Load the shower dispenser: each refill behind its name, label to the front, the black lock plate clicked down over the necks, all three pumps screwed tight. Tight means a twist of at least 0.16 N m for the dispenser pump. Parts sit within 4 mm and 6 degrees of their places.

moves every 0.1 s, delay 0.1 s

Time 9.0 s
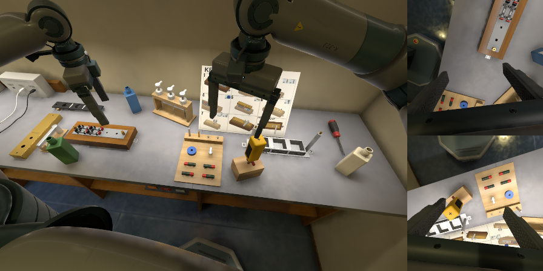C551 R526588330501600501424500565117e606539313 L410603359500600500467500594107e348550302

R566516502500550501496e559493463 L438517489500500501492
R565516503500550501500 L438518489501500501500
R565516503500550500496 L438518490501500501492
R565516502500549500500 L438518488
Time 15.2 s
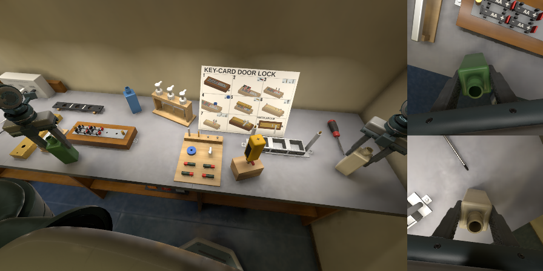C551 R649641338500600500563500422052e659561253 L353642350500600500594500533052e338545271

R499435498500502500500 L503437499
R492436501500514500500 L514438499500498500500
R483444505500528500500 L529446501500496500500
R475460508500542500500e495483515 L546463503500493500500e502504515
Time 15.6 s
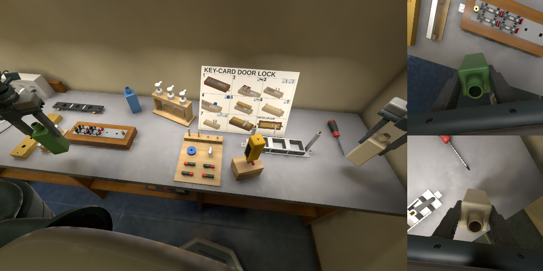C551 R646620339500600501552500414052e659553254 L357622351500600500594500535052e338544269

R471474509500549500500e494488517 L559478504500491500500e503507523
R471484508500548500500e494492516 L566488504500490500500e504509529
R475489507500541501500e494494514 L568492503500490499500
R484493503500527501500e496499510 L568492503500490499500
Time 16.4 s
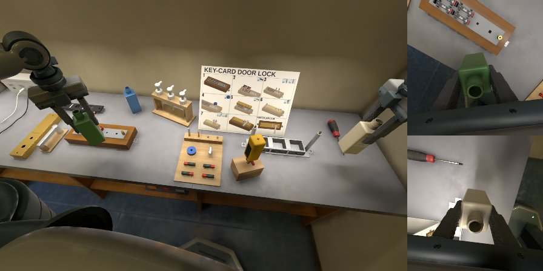C551 R635613342500600500488500401052e657549259 L401614354499600500583501556052e343549292

L569493503500490499500
L568492503500490499500
L568493503500490500500
L568492504500490500500e539506561
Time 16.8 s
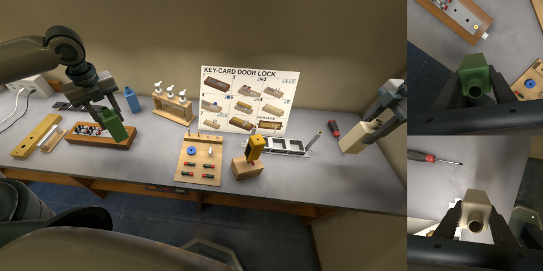C551 R635613342500600500488500401052e657549259 L424612356499600500576500565052e352553311

R500498499 L568492504500490500500e544506560
L568492504500490499500e547504557
L568492503500490499500
L567493503500490499500
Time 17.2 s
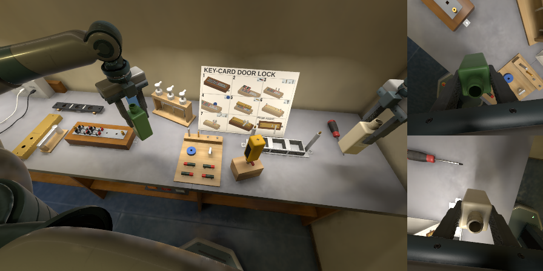C551 R634613342500600500488500401052e657549259 L447610357500600500567501574052e368555331

L568492504500490500500
L568492504500490500500
L568492503501490500500
L567492503501490499500
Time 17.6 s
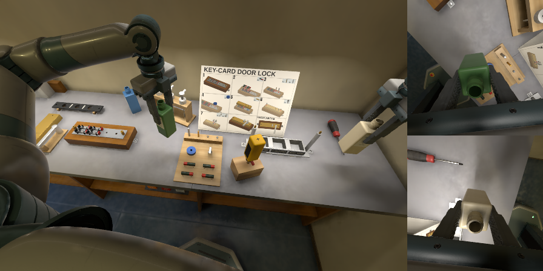C551 R634613342500600500488500401052e656549259 L470608359499600499558501582052e388556347

L567492503501490499500e564497532
L567492504500490499500e565496528
L567492504500491500500e568495525
L567493504500491500500e569495521
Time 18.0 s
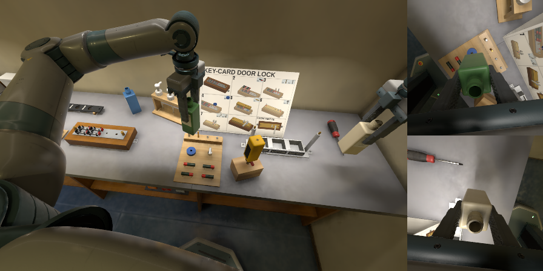C551 R634614342500600500488500401052e656550259 L493607361499600499548501588052e410555357

L567493504501490499500
L567492504501490499500
L566492503501490499500
L566492503501490499500
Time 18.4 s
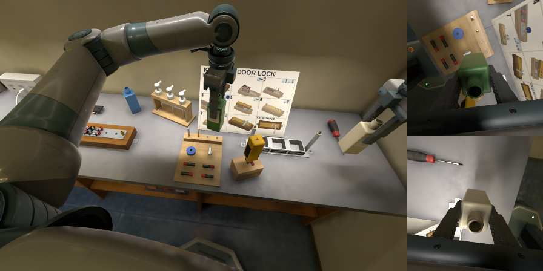C551 R634613342500600500488500401052e656549259 L517605363499600499537501593052e433553362

L566492504501490499500
L566492504501490499500
L566492504501490500500
Re499501504 L566492504501490499500e568490490
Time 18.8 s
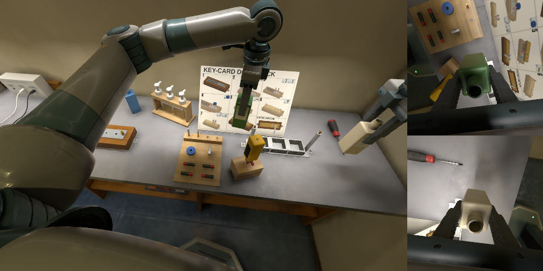C551 R634613342500600500488500401052e656549259 L540602364499600499526501597052e456551362

L565494505501490499500e567492487
L560503505501491499500e562496485
L551515504501492499500
L534532502
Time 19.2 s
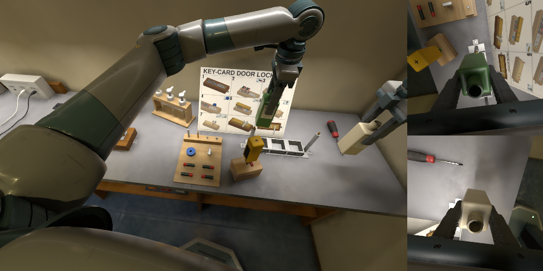C551 R634615342500600500488500401052e656550259 L561605366499600499515501599052e477551357

L516543502501497499500
L504551501
L498553500
L497551499
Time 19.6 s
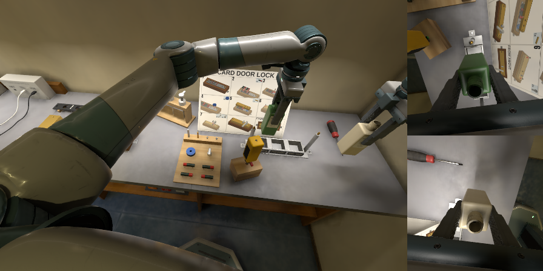C551 R634615342500600500488500401052e656550259 L566622366500600500512500599052e481560355

L498544499e502526497
L498528499e502516498
L499513499e503506499
hold
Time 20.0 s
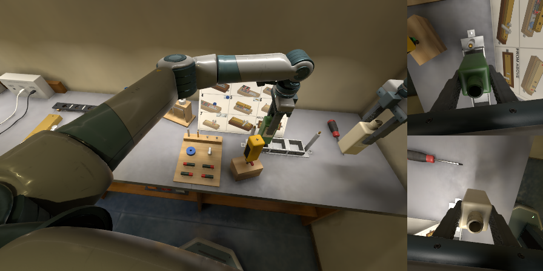C551 R634613342500600500488500401052e656550259 L566632366500600500512500599052e481565354

L498498499
hold
hold
hold
L498498499
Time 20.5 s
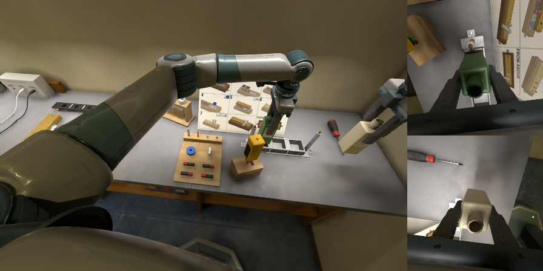C551 R634613342500600500488500401052e656550259 L566632366500600500512500599052e481565355

R497497499 L497498499
L496498499
hold
hold
hold
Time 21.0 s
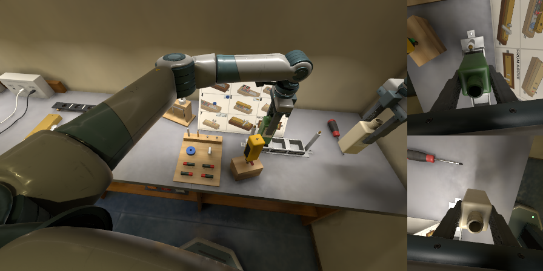C551 R634613342500600500488500401052e656549259 L565632366500600500512500599052e480565355

L498502499
L498508499
L497513499
L497515499
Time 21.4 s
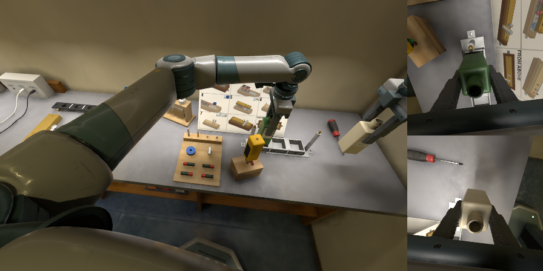C551 R634613342500600500488500401052e656549259 L565635366500600500512500599052e480566355

L498516499
L499516499
L499516499
L499516498
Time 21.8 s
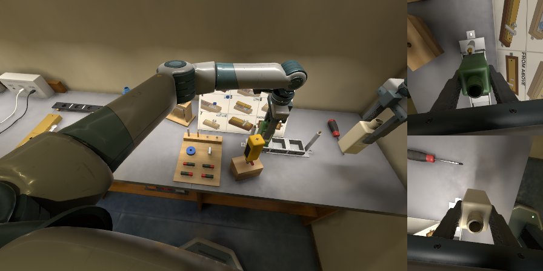C551 R634613342500600500488500401052e656549259 L565641366500600500512500599052e480570354

L498511499
hold
hold
hold
L499500499500500500516
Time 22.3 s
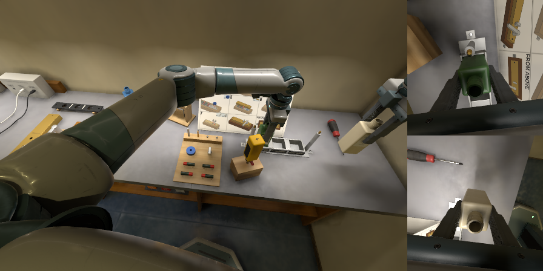C551 R634613342500600500488500401052e656550259 L565644367500600500512500599052e480572354

hold
hold
hold
hold
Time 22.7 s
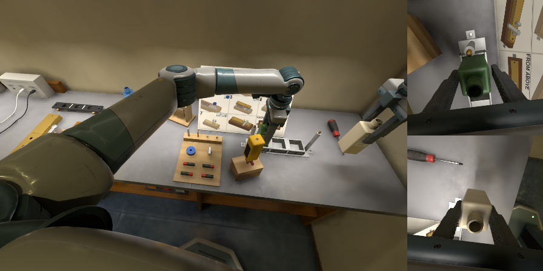C551 R634613342500600500488500401052e656550259 L565645367500600500512500599068e480572354

hold
R496481500 L498483499
R492467502 L498466499
R477461509 L498448499
R460467516e485484529 L495440500e499466505
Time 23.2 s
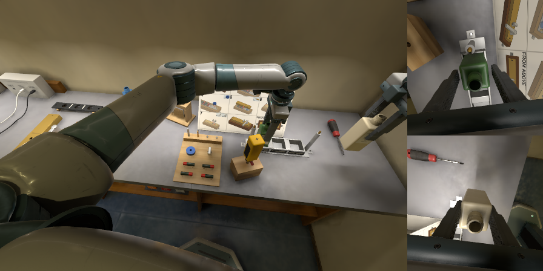C551 R631605343500600500488500401052e655546261 L565636367500600500512500599068e480568355

R445478523e479487539 L483443502499502500500e488467508
R439486526 L467453507499503500500
R436491527 L451470510499505500500
R436492527 L441483512500505500500
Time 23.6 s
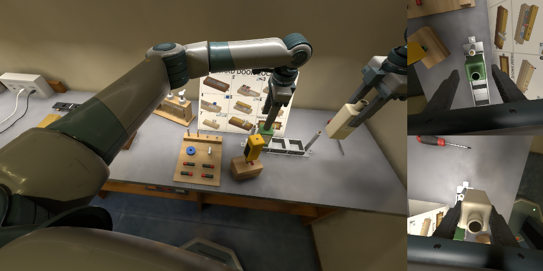C551 R612600351500600500488500401052e647542274 L556619368500600500515500599068e471558359

R436493527 L436492512500506500500
R437495526 L434495512500506500500
R443506523 L434496512499507501500e440500505
R453520519 L433497512499507501500e442497503
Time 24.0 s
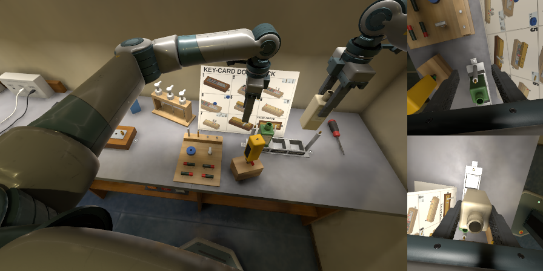C551 R592600360500600500488500401052e637542289 L535617373501600500523500597068e450558362

R470536512 L434497512499506501500
R485547505 L434497513500506501500
R496552501 L435495513500506500500
R499554499 L435495512500506500500
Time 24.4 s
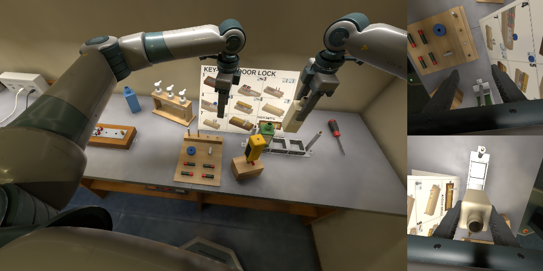C551 R585614364500600500488500401052e633549293 L513616378500600500530500595068e429557361

R499550498 L434496512500506501500
R499544498e498522500 L434497513500507501500
R499528498 L434497513500507501500
R500513499 L435496513500506500500
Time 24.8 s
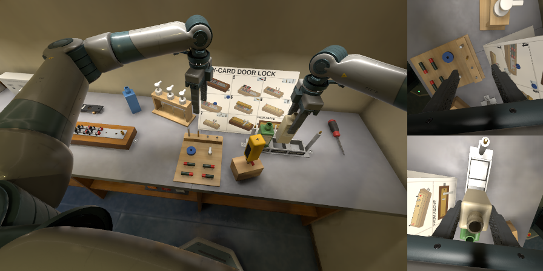C551 R584631364500600500488500401052e633558293 L491616383500600500537500593068e410557356

L435496512500506500500
L435496512500506500500
L435496512500506501500
L435496513500506501497e460494478
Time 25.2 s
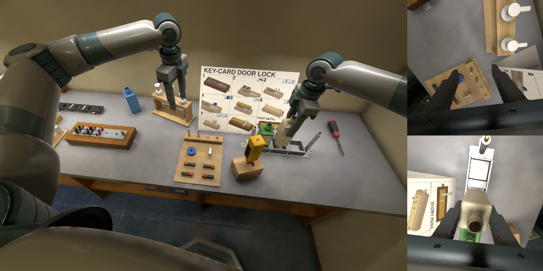C551 R585632364500600500488500401052e633559293 L468615387501600500544500590068e392557349

L439496512500506501497
L446496510500505501500
L464497506500504500500
L481498502
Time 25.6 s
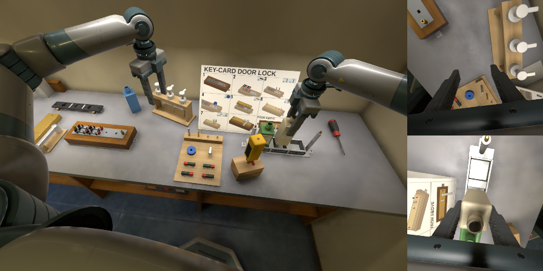C551 R585631364500600500488500401052e633558293 L450613391500600500550500587065e381554342

hold
L500499499500500501500
hold
hold
